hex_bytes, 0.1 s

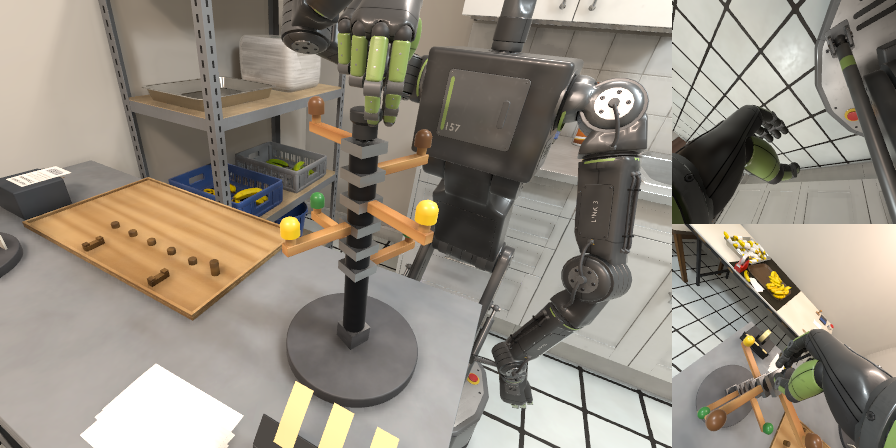R 61 85 394, -1 100 -2, -28 -2 -96, 11, tips 17 35 121, 22 57 123, 6 66 124, -10 41 61, -21 39 56. L 573 866 621, 57 49 65, -2 -79 61, 50, tips 15 -14 125, 21 -79 126, 4 -80 125, -12 -80 122, -28 -82 109. Base. Camera 1327, 4 51 86, 100 -7 0

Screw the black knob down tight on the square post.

80580C802804809A36FB38008008008008008008058198118017FF7EB7F57F37F98008008008008008007B9800800800800800800800800800800800800800800800800800800
